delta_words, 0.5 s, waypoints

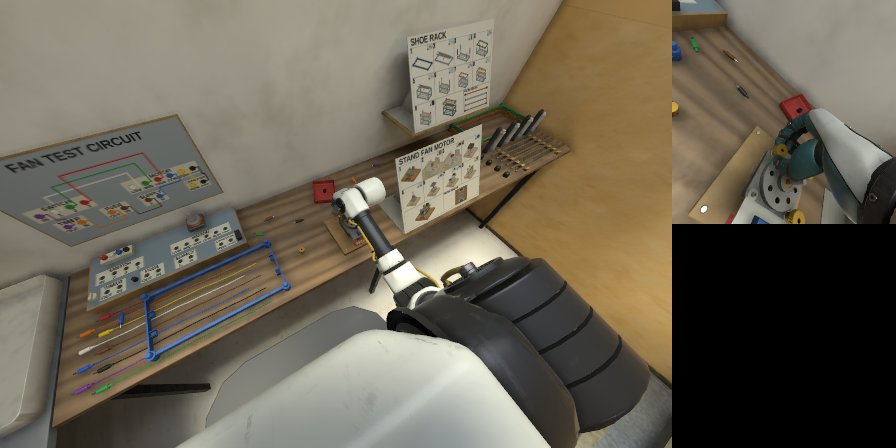R 20 659 508, 0 100 -1, -58 0 82, 13, tips 14 33 124, 24 62 125, 6 61 124, -10 42 57, -22 41 51. Base. Head -29 55. Camera 1553, 0 82 57, 100 0 0

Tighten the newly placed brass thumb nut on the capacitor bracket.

R away 1 ccw 21 open 7t500496500i500504500m500503500r500500500l500500500 B500500500
